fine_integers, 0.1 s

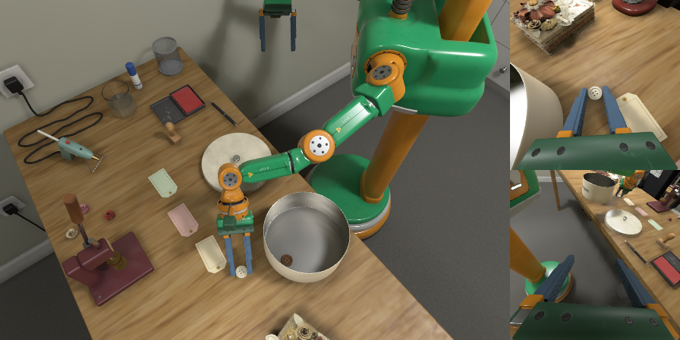R 346 -62 126, -14 80 -58, 97 24 10, 80. L 352 585 15, -18 67 -72, 97 26 0, 29. Camera 256 797 838, 11 -51 -86, -99 -16 -3
34612,-6203,12576,-13864,-18661,-8221,8000,35214,58549,1453,-14953,-19539,-6079,2862

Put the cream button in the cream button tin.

34666,-6108,12572,-13871,-18670,-8213,8000,35330,58585,1424,-14994,-19588,-6073,2323
